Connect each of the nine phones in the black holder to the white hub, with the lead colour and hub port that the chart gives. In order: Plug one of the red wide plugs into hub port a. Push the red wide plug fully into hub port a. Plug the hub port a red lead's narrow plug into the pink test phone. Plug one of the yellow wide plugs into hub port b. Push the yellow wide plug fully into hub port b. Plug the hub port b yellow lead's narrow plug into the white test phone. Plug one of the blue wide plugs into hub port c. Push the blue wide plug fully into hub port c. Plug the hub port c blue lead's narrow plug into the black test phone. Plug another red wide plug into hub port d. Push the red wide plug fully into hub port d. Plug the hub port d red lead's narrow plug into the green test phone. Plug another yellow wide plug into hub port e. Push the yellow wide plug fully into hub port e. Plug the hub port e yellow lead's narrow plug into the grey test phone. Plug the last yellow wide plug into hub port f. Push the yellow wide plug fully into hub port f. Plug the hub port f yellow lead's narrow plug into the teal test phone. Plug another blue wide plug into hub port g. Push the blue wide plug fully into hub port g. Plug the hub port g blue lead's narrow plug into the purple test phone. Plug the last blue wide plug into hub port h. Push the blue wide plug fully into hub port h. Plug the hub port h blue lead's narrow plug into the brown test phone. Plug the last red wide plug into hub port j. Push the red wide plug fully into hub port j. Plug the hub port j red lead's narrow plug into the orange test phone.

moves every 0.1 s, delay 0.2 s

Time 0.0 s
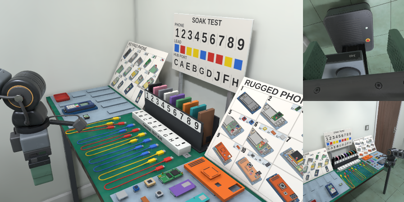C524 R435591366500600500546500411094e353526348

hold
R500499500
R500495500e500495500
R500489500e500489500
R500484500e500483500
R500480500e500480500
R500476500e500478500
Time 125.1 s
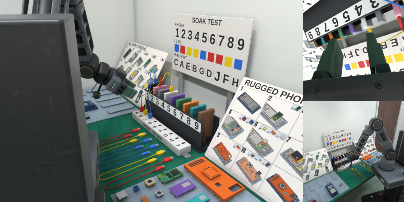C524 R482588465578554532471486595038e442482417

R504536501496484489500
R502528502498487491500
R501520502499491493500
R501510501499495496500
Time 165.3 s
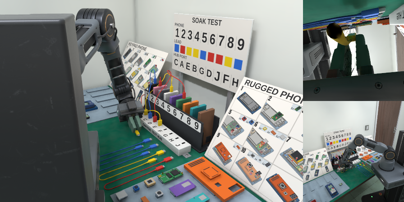C524 R485606448535556425590501543011e457509438

R498448503517499509500
R498448504517499509500
R498449505517499509500
R498450506517498509500
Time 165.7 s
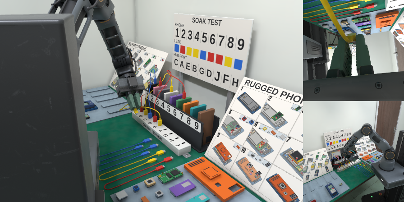C524 R485584449527577442589502545011e454486420

R499451508517498509500
R502456511517499509500
R506461514517499509500
R511468518517498509500
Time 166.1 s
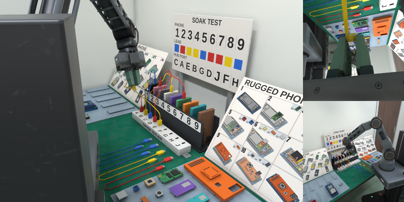C524 R484562453515593467588502548011e451474402

R515473521517498509500
R520479525517499509500
R524484528517499509500
R528491532517498509500
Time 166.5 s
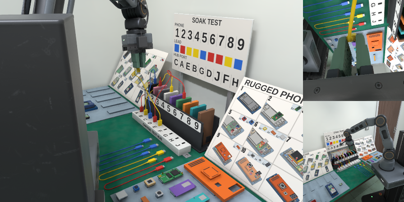C524 R491551463502600491587502550011e453472396

R532496534518498509500
R533501534518499509500
R532504533518499509500
R528507530517499508500
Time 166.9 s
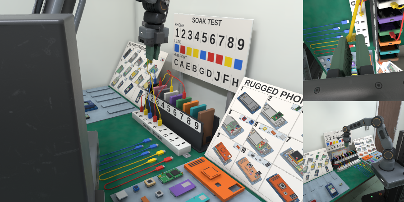C524 R502549475490599513585502552011e461477401

R525512527516499508500
R521525525510499505500
R517538523
R508549516
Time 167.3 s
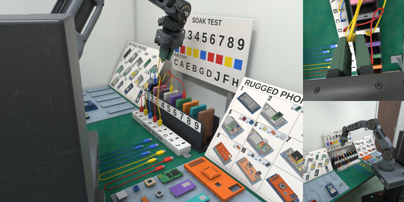C524 R513555487479592532584500554011e472485408

R501553508
R498546502
R498534500
R498517500
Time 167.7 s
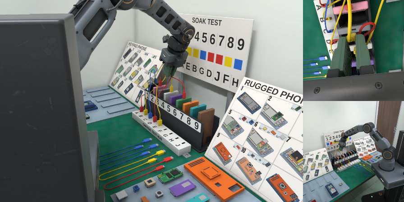C524 R515575491479592533584500554011e477493415

R498507499
hold
hold
hold
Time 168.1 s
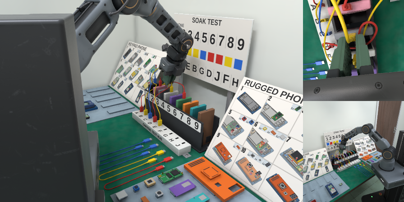C524 R515579491479592533584500554011e478495416

R500505499
R500508499
R500509499
R499507499
R499506500
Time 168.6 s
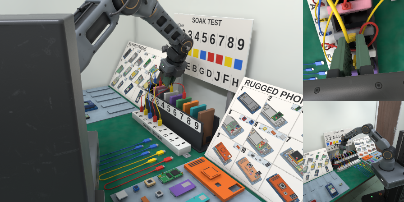C524 R515581491479592533584500554011e478495417

R499506500
R498507499
R498509498
R500510499
